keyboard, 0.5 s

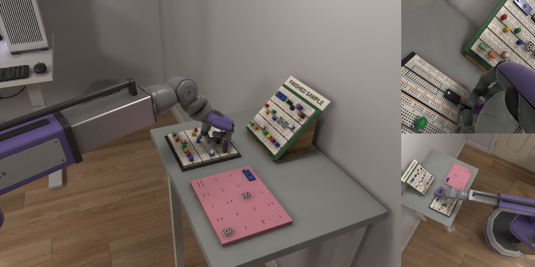R 50 563 787, 0 100 0, 95 0 30, 0, tips 18 37 104, 20 57 104, 7 33 74, -8 29 68, -17 31 60. Camera 1379, 0 56 83, 100 1 0

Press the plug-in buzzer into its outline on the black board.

> r11 z5 thumb -1 -7 1 index -2 8 2 middle 0 1 4 ring 0 0 3 little 0 0 2
